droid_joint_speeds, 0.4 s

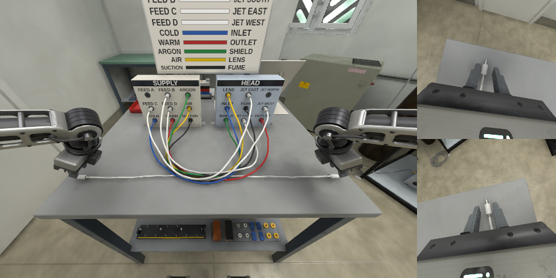R joints 109 62 -124 112 -112 97 -41, 401 -411 50, 0 -58 -82, -100 -1 0, 28. L joints 109 62 -125 113 -112 97 -40, 398 410 50, 1 57 -82, 100 -1 0, 28. Torso joints 342. Base. Head 0 40. Camera 125 0 404, 76 0 -64, 0 -100 0

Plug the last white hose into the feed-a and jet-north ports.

[-0.04, -0.01, -0.01, -0.03, -0.01, -0.03, 0.02, 0.75, -0.03, 0.01, -0.01, -0.01, -0.02, -0.03, 0.02, 0.74, 0.000, 0.000, 0.000, 0.000, 0.00, 0.00]
